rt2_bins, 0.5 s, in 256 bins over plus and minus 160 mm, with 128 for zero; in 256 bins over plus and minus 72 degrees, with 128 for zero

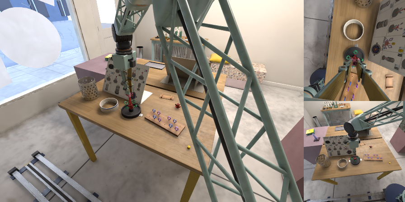R 811 376 189, 0 0 -100, 90 -44 0, 19. Base. Camera 67 212 651, 80 1 -59, 2 -100 0

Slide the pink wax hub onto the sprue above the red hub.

0 128 128 125 128 128 128 255 128 128 128
